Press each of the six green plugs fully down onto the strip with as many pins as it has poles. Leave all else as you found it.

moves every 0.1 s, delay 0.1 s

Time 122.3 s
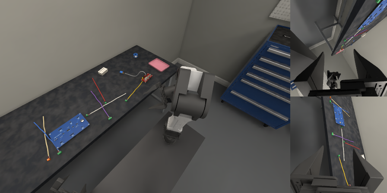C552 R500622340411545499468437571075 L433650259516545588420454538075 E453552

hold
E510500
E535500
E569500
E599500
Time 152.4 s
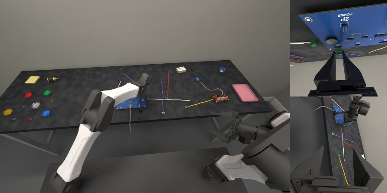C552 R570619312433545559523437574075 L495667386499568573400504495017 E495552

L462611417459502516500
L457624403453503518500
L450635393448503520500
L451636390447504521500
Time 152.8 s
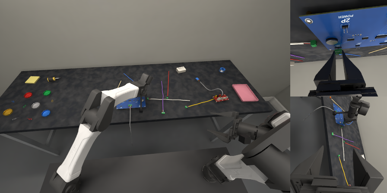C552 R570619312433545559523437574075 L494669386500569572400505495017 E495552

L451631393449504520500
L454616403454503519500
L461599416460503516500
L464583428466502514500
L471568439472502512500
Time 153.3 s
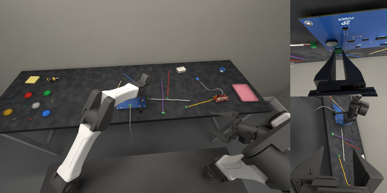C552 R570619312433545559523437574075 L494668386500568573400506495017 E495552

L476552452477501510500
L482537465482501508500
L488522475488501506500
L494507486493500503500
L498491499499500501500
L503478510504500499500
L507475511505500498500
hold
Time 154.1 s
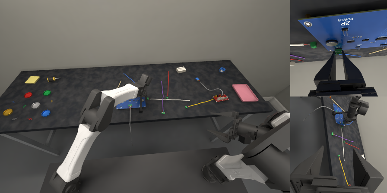C552 R570619312433545559523437574075 L494666387500567575400506495017 E495552

hold
L504486508503500498515
L502495504501500499500
L504496502
L503494503
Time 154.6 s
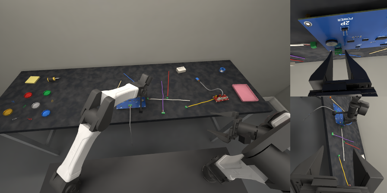C552 R570619312433545559523437574075 L494666387500567574400505495032 E495552

L503483503502501499500
L506471500502502498500
L511466490
L519465479502502498506
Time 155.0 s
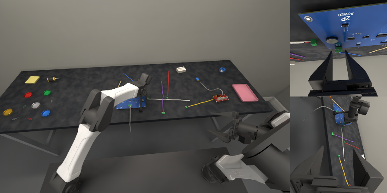C552 R570619312433545559523437574075 L494664387500567575400506495032 E495552

L530468471503502497500
L535475465502503497500
L536485463501503498500
L535494462500502499500
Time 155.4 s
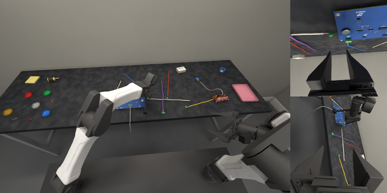C552 R570619312433545559523437574075 L505655377505565576400509499038 E495552

L536503462499502501500
L537508461498502502500
L539509462498502502500
L539510465498502501500
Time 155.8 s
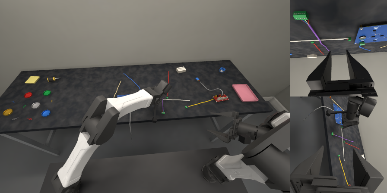C552 R570619312433545559523437574075 L521655361508567574400509503038 E495552

L533517470498503502500
L524526477498503502500
L511530484497503503500
L503528490497502503500
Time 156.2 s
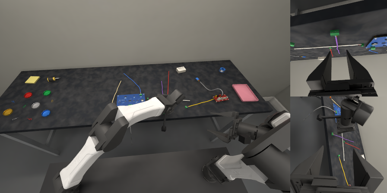C552 R570619312433545559523437574075 L532661350511568572401509507038 E495552

L501520494
L500514496499501501500
L499512496
hold
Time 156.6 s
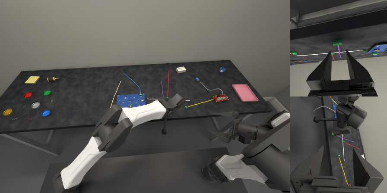C552 R570619312433545559523437574075 L533664349511569572401508508038 E495552

hold
L502512497498501500500
L502516498498500500500
L503519496498500500500
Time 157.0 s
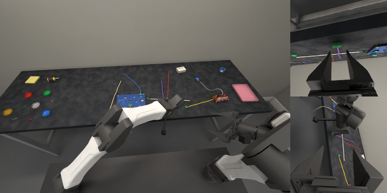C552 R570619312433545559523437574075 L532665349511570571401507508038 E495552

L503519496
L503516498498500499500
L502514497
hold
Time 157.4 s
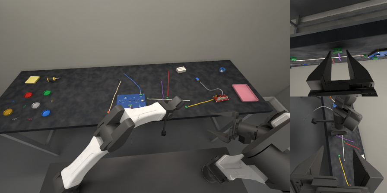C552 R570619312433545559523437574075 L533669349511570570401508507038 E495552

L501511498
hold
hold
L501511497499500500462
hold
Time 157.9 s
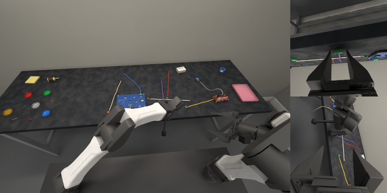C552 R570619312433545559523437574075 L533669349511570570401508507029 E495552

hold
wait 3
L498495501500500500500
L496478505501500498500
L497461507503501496500
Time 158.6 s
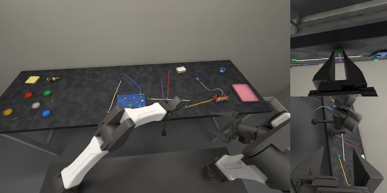C552 R570619312433545559523437574075 L533668349511570571401509507021 E495552

L496446512505500493500
L495434518507499490500
L495430521509499490500
L494437521508499491500
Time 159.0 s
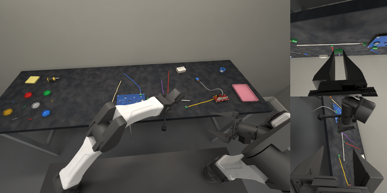C552 R570619312433545559523437574075 L531649355517563575402517507021 E495552

L495447522507499493500
L497457527506499494500
L497461530506499495500
L489458532507499494500
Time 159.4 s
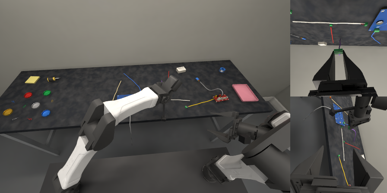C552 R570619312433545559523437574075 L529633364519556580403523507021 E495552

L478460531507499495500
L465472527506499497500
L457475524507498497500
L453478521506498498500
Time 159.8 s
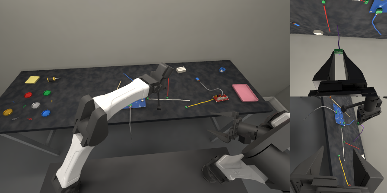C552 R570619312433545559523437574075 L517625375519550585404526506021 E495552

L454478520506498498500
L453481517506499499500
L450486513505499500500
L450491512502498502500
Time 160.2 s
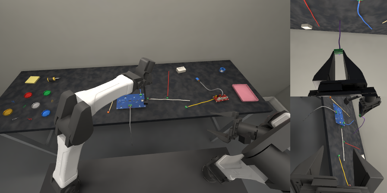C552 R570619312433545559523437574075 L499622382516546587403525505021 E495552

L451494513500498503500
L452491515500499504500
L451490516499499504500
L453501515496499504500
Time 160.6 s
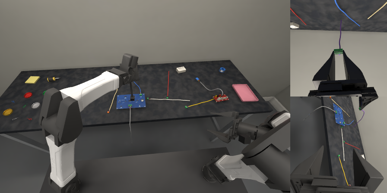C552 R570619312433545559523437574075 L482622387512547587402520502021 E495552

L456513513494498505500
L463524509494499505500
L469537504492499504500
L479552496490498504500
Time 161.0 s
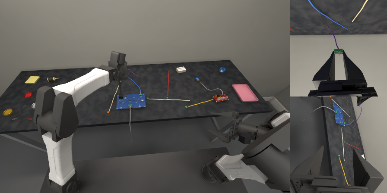C552 R570619312433545559523437574075 L467628391507554584401514499021 E495552

L491562491489498504500
L497566489488498504500
L501562489489498504500
L505552489492499504500
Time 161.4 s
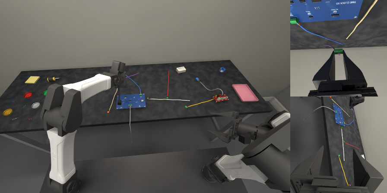C552 R570619312433545559523437574075 L463650388501566575400508495021 E495552

L509543490495499503500
L508532492497499501500
L505525494498499501500
L502517496
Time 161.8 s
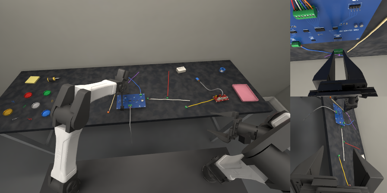C552 R570619312433545559523437574075 L466661385500569572400506494021 E495552

L501513497
hold
hold
L500512497498501501500
L500514498498501502500
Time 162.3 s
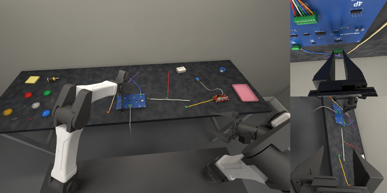C552 R570619312433545559523437574075 L466662385500570572400506494021 E495552

L502513498499502502500
hold
hold
L500508498499500501500
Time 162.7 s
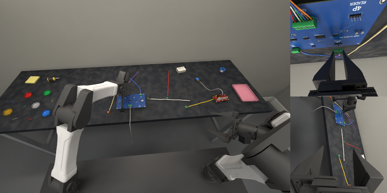C552 R570619312433545559523437574075 L466663385500570571400504495021 E495552

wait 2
L501509499
L501510499498500501500
L500511499
L500511498498500501500
L501511496
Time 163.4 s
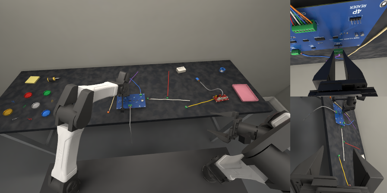C552 R570619312433545559523437574075 L465665385499570571400504495021 E495552

L500513496497500502500
L498517494496500502500
L498520492495500502500
L499521491
L497520492
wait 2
L495535478489500503500
L491549465483501504500
L487561451477501505500
L486574438471501506500
